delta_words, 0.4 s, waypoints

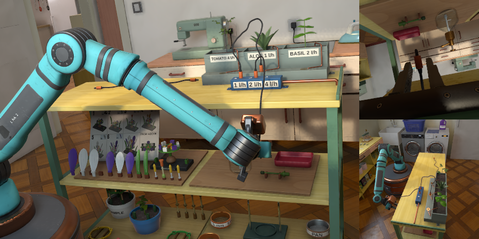R 186 538 1224, 34 43 84, -92 -1 38, 28. Camera 1154, -4 31 95, 99 14 0

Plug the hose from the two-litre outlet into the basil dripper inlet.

R right 2 up 1 away 4 tipaway 0 close 28
